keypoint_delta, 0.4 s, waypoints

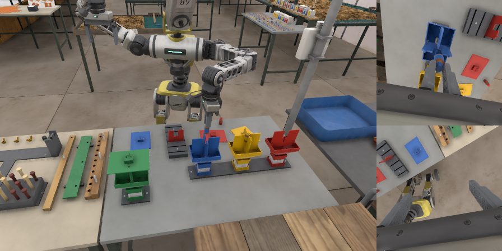R -379 334 1047, 0 100 0, -99 0 12, 110. L 94 554 733, -1 100 1, -16 -1 99, 15. Base. Camera 1651, 2 61 79, 100 -3 0

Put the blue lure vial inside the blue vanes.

R499500500 L500514497501500494499500502 B499500500
